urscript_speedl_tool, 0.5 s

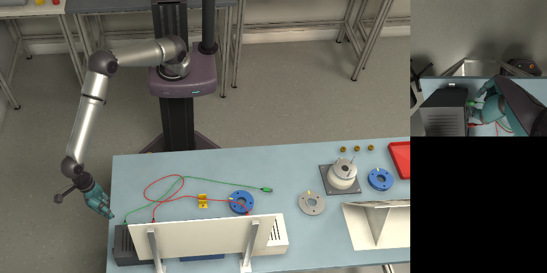R -333 1376 656, 73 50 -47, -41 87 29, 13, tips 15 27 125, 15 67 126, 7 43 74, -10 40 66, -22 39 60. Base. Camera 1471, 0 81 59, 100 -1 0

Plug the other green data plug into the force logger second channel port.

speedl(in_tool([-0.001, -0.007, -0.006, -0.42, 0.01, -0.58]), a=5)
rq_move(220)
set_thumb([0.000, 0.000, 0.000])
set_index([0.000, 0.000, 0.000])
set_middle([0.000, 0.000, 0.000])
set_ring([0.000, 0.000, 0.000])
set_little([0.000, 0.000, 0.000])
set_base([0.000, 0.000, 0.000])
